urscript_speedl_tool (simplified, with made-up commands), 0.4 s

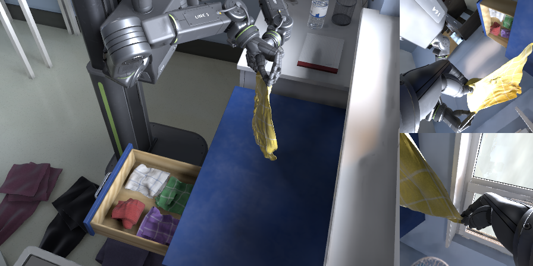R 157 700 745, -1 57 -82, 100 1 -1, 0, tips 11 39 104, 19 43 106, 2 38 105, -10 38 102, -24 39 92. L 158 813 922, 3 3 -100, 100 -8 2, 0, tips 11 -34 105, 15 -41 105, 3 -40 105, -11 -38 102, -23 -40 92. Base. Camera 1217, -2 77 64, 100 3 0

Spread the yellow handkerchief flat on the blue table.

right: speedl(in_tool([-0.030, 0.015, -0.020, 0.08, -0.41, 0.04]), a=5)
right: rq_move(255)
right: set_thumb([0.000, 0.000, 0.000])
right: set_index([0.000, 0.000, 0.000])
right: set_middle([0.000, 0.000, 0.000])
right: set_ring([0.000, 0.000, 0.000])
right: set_little([0.000, 0.000, 0.000])
left: speedl(in_tool([0.017, -0.006, 0.043, -0.04, 0.01, 0.02]), a=5)
left: rq_move(255)
left: set_thumb([0.000, 0.000, 0.000])
left: set_index([0.000, 0.000, 0.000])
left: set_middle([0.000, 0.000, 0.000])
left: set_ring([0.000, 0.000, 0.000])
left: set_little([0.000, 0.000, 0.000])
set_base([0.000, 0.000, 0.000])
